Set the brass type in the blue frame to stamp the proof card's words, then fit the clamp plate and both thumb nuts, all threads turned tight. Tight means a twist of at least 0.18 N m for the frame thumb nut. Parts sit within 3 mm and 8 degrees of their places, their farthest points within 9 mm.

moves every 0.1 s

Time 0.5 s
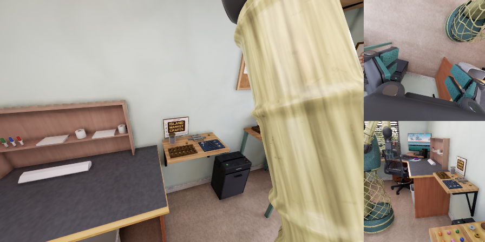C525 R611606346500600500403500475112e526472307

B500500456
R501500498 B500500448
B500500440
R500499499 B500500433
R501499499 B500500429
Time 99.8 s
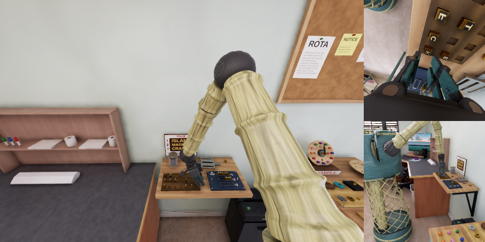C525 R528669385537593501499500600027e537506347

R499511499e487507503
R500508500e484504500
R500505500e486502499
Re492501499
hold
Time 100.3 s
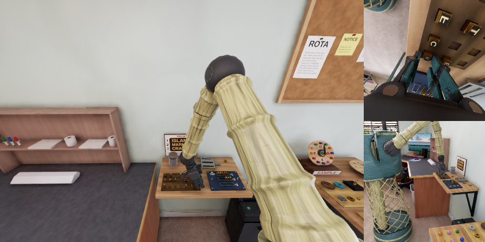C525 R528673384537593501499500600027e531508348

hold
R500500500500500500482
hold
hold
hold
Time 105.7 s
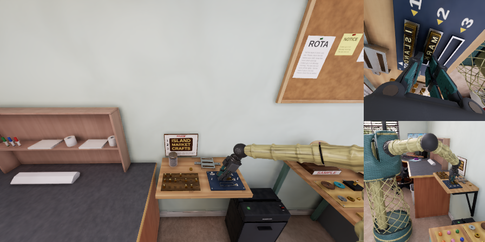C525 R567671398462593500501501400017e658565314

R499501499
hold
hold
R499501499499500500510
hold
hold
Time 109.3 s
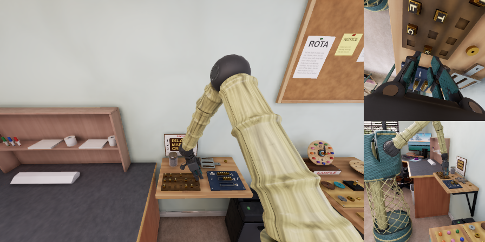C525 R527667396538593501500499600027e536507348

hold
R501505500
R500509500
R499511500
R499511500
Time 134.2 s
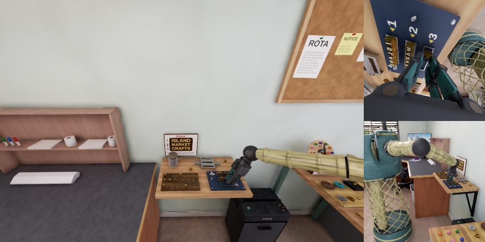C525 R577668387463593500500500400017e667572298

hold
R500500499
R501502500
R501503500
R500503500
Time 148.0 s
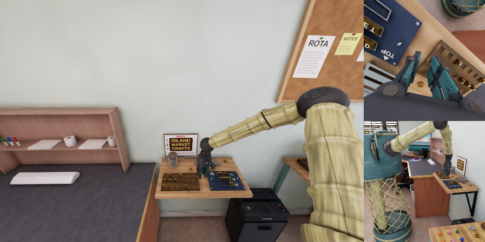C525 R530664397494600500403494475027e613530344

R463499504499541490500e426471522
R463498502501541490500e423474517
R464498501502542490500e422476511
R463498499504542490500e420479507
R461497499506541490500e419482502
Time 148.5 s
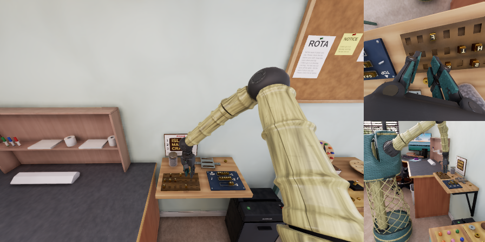C525 R510663398513599500415511551027e570516353

R459497497507540490500e418485498
R458497497508539490500e418489493
R455498496510539491500e419494489
R453500495511538491500e420500486
R455503496510533492500e427506486
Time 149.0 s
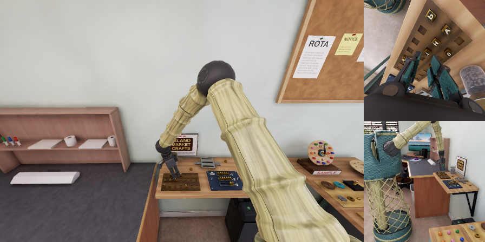C525 R486663396531595500474508596027e526511349

R461507496509526493500e439511488
R471509498507518495500
R481508499505511498500
R490505500502505500500
R497502499
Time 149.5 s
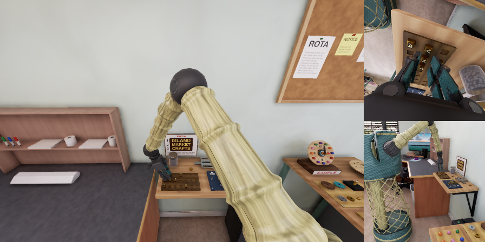C525 R474666395537593500499500600027e504516346

R499501500
R500500500
hold
R500502500
R500508500
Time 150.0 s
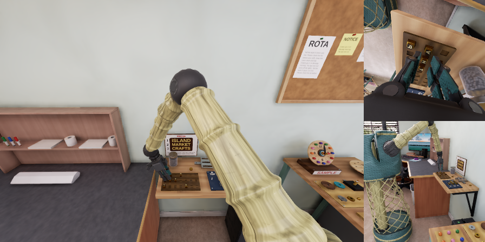C525 R474667395537593500499500600027e504517346

R500511500
R500511500501500499500
R500509500e497506503
R499507499500500500500e500506504
R500504500
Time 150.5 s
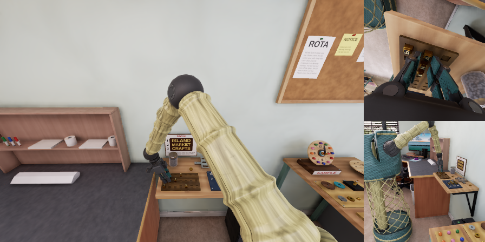C525 R474673395538593500499500600027e502521347

hold
hold
R500499500500500500482
R500500500
hold
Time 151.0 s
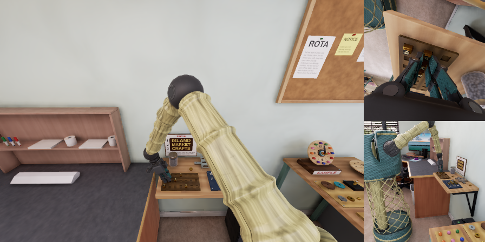C525 R474673395538593500499500600017e502521347

hold
hold
R500495500
R500487500
R506478500499496501500
R516472500496489503500e533477500
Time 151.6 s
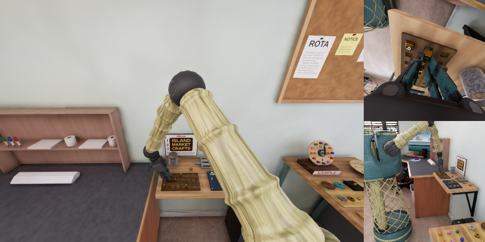C525 R475667395537593501496501600017e504517346

R528476501492479505500e554479507
R540486502489470508500e570486513
R544496503488465509500e577494515
R542500502489462509500e580501514
R540501501491460509500e581507511
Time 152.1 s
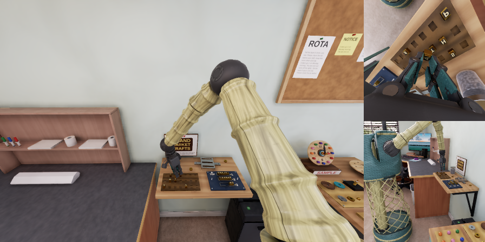C525 R494661396523597501442513581017e541511351

R539501501492460510500e582510507
R538501501493460510500e581514503
R536502500495458510500e581519499
R535502498496457510500e581523494
R535500497498457510500e579526489
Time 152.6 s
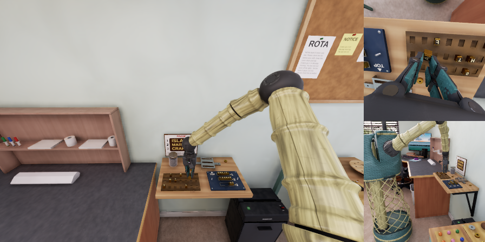C525 R515661396504600500401504514017e585519351

R535500496500457510500e578527483
R534499495502458511500e575529479
R534499494503459510500e571531475
R534499494505460509500e567533471
R534499492506461509500e564536467
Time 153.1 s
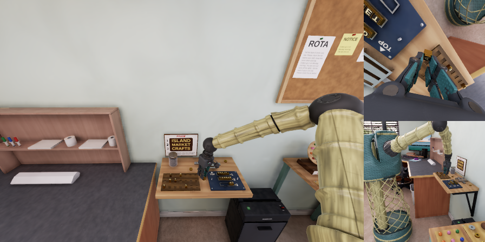C525 R534661393484599500421488439017e625536338

R536498492507462510500
R538498491508463510500
R540500491509464509500
R541501492511466508500e549545453
R541505492510470507500e542546455
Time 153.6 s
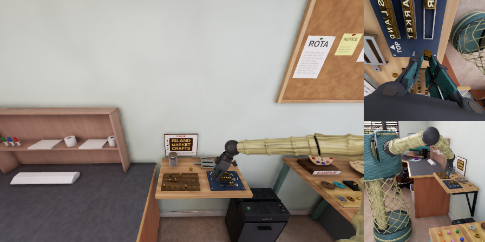C525 R555661389467594500481494402017e656559314

R537511493507480505500
R530515497504489502500
R519515499
R509510500500499500500
R502504499
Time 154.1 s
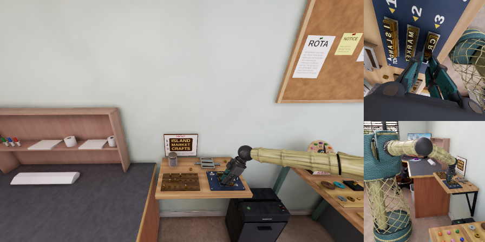C525 R569668387462593500501500400017e664571302

R499500499
hold
hold
hold
hold
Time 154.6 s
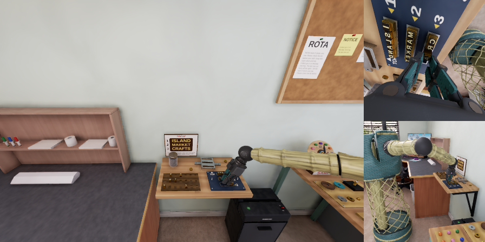C525 R570668387462593500501500400017e666571303

R500501500
hold
R499499500
hold
hold
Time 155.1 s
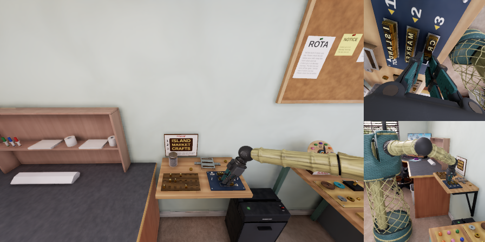C525 R570668388462593500501500400017e665571303

R501501499
R502502499
R501503499
R500503500
hold
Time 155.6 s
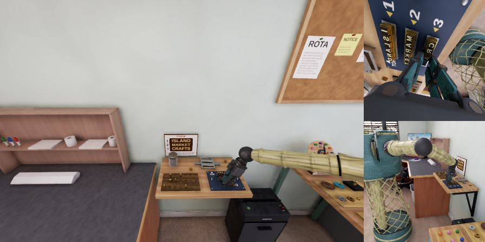C525 R571669387462593500501500400017e665572303

hold
R500500499
R500501498
R499503499
R499505500
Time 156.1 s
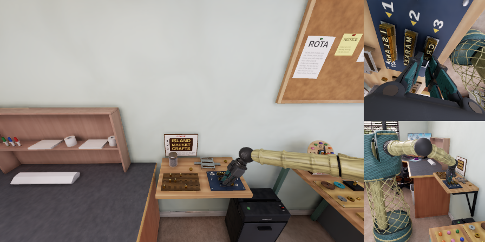C525 R571670387462593500501500400017e665572303

hold
hold
R500502500500500500510
hold
hold
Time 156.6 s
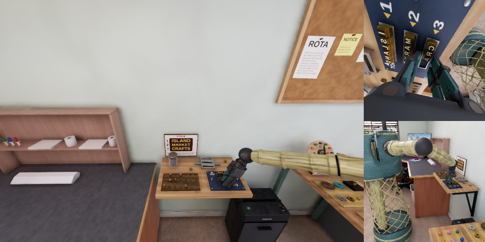C525 R571671387462593500501500400027e665572303

hold
R499498499
R499492499
R496485500499501499500
R487480502496510497500
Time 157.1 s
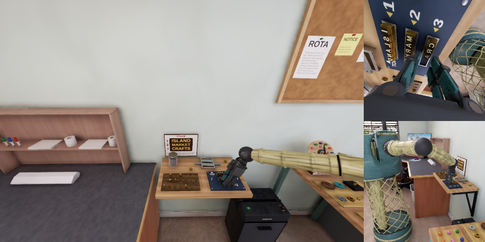C525 R570668387463593500500500400027e665571303

R476480503493520494500
R470487505491528492500e476468531
R468495506490533491500
R469500505490536490500
R473500505491537490500
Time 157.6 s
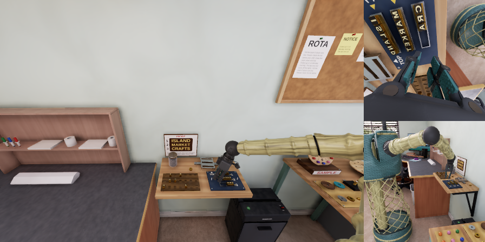C525 R555663390476597500449488415027e650553320

R475501504493538491500e459467533
R478502504494539491500e458470530
R479501503495539491500e455469528
R479500502497540490500e452469526
R479500500498540490500e451471524
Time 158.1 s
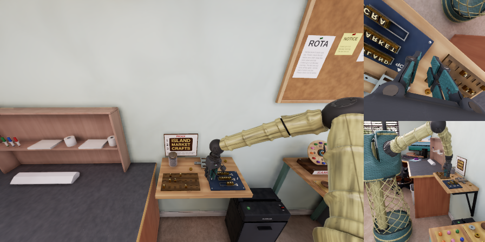C525 R544664392494600500404494474027e626535337

R479499499500540490500e448471522
R480498498501541490500e445472519
R479498497503542490500e443473516
R477497496504542490500e441475514
R475497494506541490500e437476512
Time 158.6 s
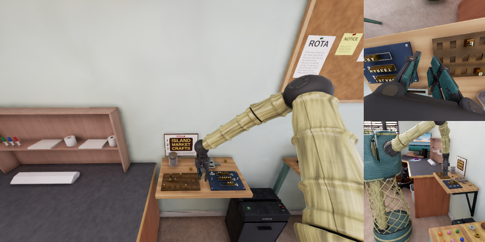C525 R532663391513599500414511549027e596520347

R475498493508541490500e434478509
R472499492509541490500e429480507
R469500491511541490500e425484505
R469503491512538491500e427489502
R471507491511533492500e434495500
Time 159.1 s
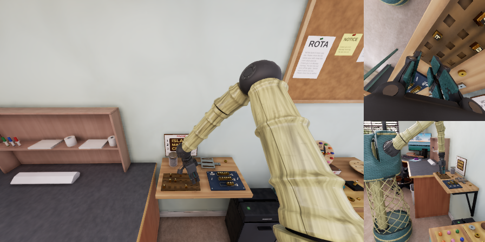C525 R517664387532595501474508596027e558510351

R477508493508524494500e448500500
R484507496505514497500e461501499
R491505498503506499500e476499497
R497502499501502500500e490499498
R499499500
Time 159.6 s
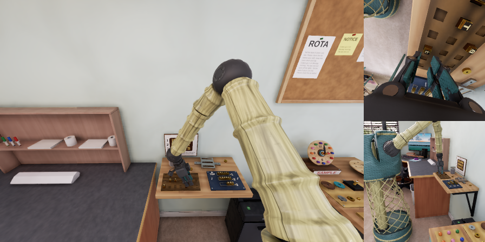C525 R510667385538593501499500600027e539510351

R500499500
R501500500
R501503499
R500508499e489502500
R500511499e482503500
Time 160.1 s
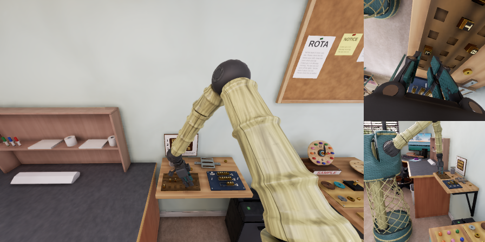C525 R510668385537593500499500600027e536511351

R499511500e482503500
R499509499e484503499
R500506499e486502498
R500503500e491500498
hold
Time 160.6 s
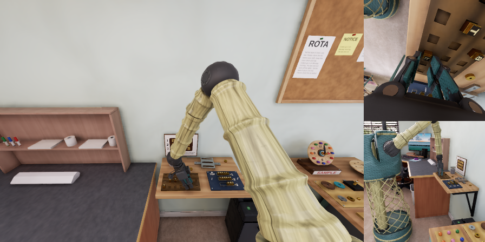C525 R510673385537593500499500600027e529512350

hold
R500500500500500500482
hold
hold
hold
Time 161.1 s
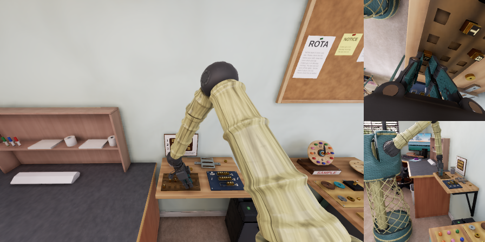C525 R510673385537593500499500600017e529512350

hold
R500494499e495494495
R500486499500499500500e490487488
R504479501498494501500e506482488
R510474503495487503500
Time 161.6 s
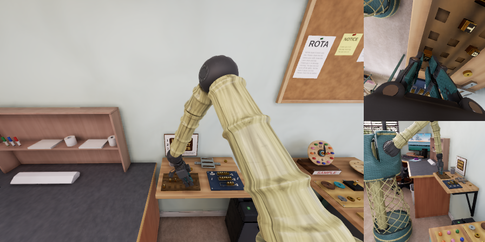C525 R511668385537593501495501600017e528507347

R519478505491477506500
R525486507488468509500e574497505
R526493507488462510500e583506506
R524499506490460510500e580514505
R523501506491458510500e577519502
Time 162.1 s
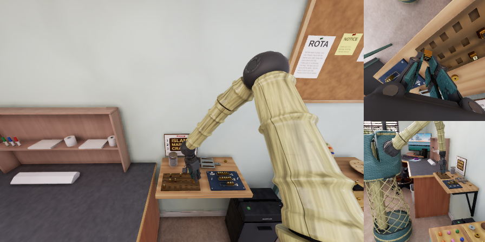C525 R522661388522598501438513577017e566506347

R522501506492458510500e574522499
R521502504494458510500e572525495
R520502503496458510500e569527492
R518501502497457510500e567528488
R517500501499457511500e563530485
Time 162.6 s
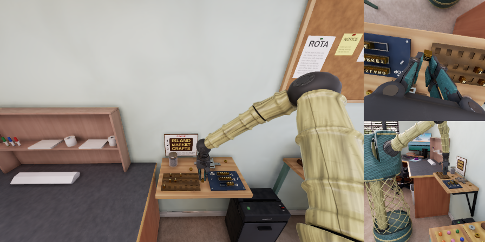C525 R533662390502600500400502507017e604520343

R517500500501458511500e559531482
R518499499503458510500e557533479
R519499498504460510500e553534477
R519498498505460510500e550535475
R520498497507460510500e549537472
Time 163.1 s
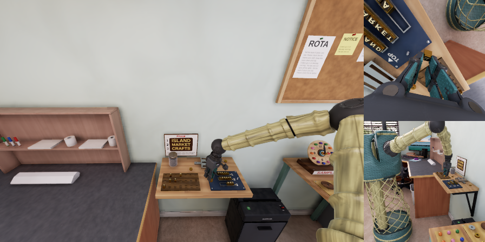C525 R543661390483598500426487435017e635538331

R521498496508462509500e545537470
R523499495509463509500e542538468
R524501496511463510500e539540466
R526503496511466509500e535540466
R527509497509475507500
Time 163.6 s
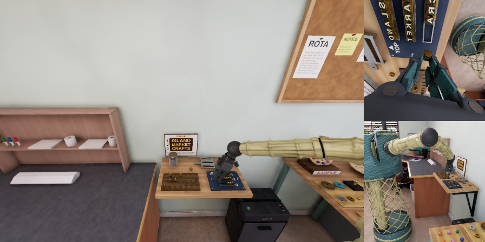C525 R557661388466594500487495401017e658560313

R526514498505485504500
R520515499502493501500
R512511500
R505506500
hold
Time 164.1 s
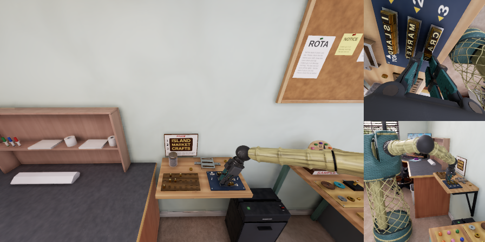C525 R566668387462593499501500400017e663568306

hold
hold
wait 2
R498499499
hold
hold
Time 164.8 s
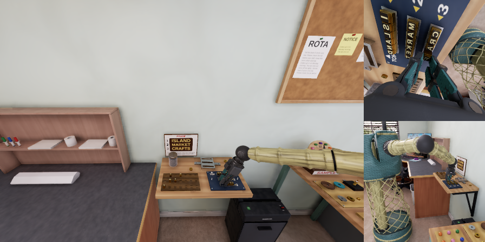C525 R566668387463593499501500400017e663568306

hold
R501500500
R503502499
R503503499
R501503500
hold
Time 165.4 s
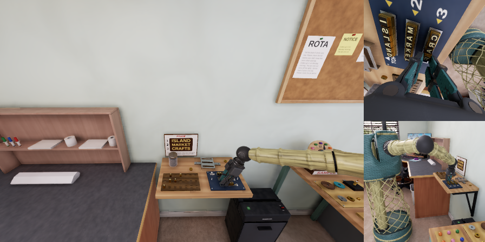C525 R567669387463593499501500400017e663568306

R499501500
hold
R500501498
R500503498
R499504500
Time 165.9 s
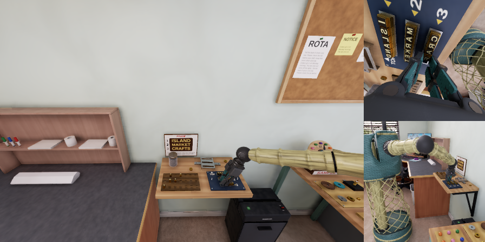C525 R567670387463593500501500400017e663568306

R499503500
hold
hold
R499500499501499500510
hold
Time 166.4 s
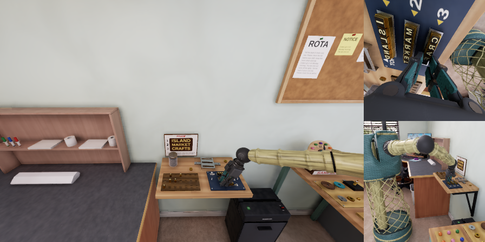C525 R567671387463593500502500400023e663568306

R500499500500500500500
R500499500
R499498500
R498493500
R496486500
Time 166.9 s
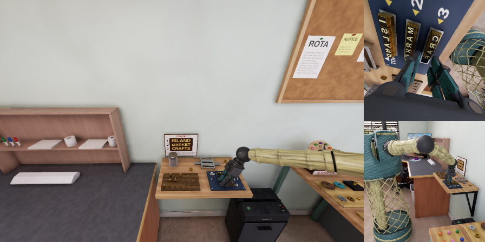C525 R567669387463593500501500400027e663568306

R485482500
R472482502
R460488504e479479528
R452495505
R449498504
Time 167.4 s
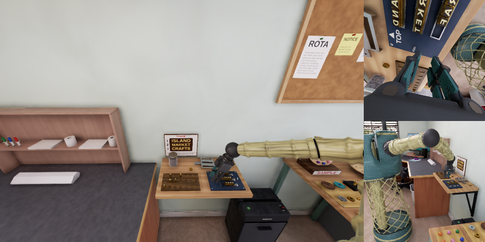C525 R548663389463593499501500400027e654559317

R449499504
R449499504e461482537
R449499505e462486534
R449500504e460487533
R449499504e459487531
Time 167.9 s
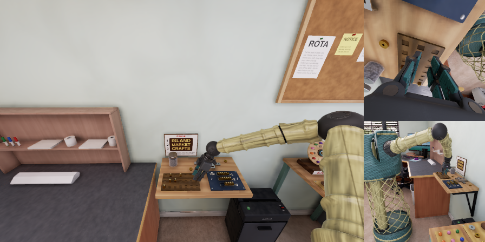C525 R520663391463593499502500400027e633548337

R448499505e456489530
R449500505e457491527
R450501504e457493525
R452502504e457494523
R457504504e461497520
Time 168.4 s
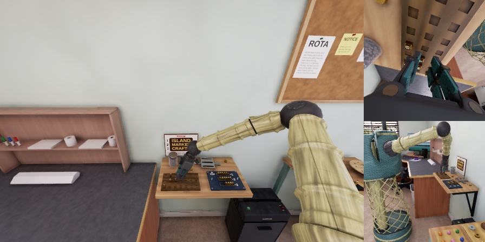C525 R493663394463593499502500400027e609543353

R464506503e467500516
R475506503e477501511
R485505501e485502507
R493502501e494501503
Re498501501
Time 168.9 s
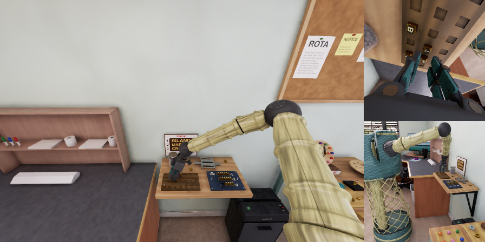C525 R484666395463593499501500400027e597544359

hold
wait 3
R501500499
hold
hold
hold
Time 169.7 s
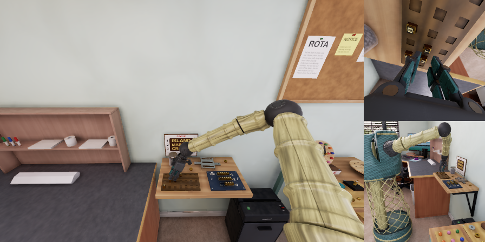C525 R484666395462593499501500400027e597544359

R500505501
R500510501
R499512500
R499511500
R500508499
